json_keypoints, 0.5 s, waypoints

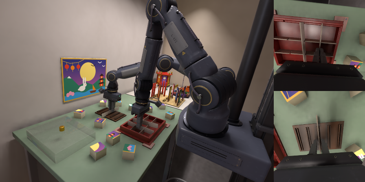R 598 126 34, 0 0 -100, 100 6 0, 14. L 349 168 41, 0 0 -100, -6 100 0, 2. Base. Camera 27 704 404, 53 -80 -27, -81 -58 10
{"right": {"points": [597.7, 125.3, 153.9, 580.6, 124.5, 33.9, 614.6, 126.7, 33.8]}, "left": {"points": [348.9, 167.7, 161.1, 348.2, 178.9, 41.2, 349.6, 157.1, 41.1]}, "base": [0.0, 0.0, 0.000]}

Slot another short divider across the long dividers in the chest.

{"right": {"points": [597.5, 125.7, 152.6, 580.3, 124.9, 32.6, 614.3, 127.1, 32.6]}, "left": {"points": [349.3, 167.8, 152.1, 348.3, 186.4, 32.2, 350.6, 149.7, 32.1]}}
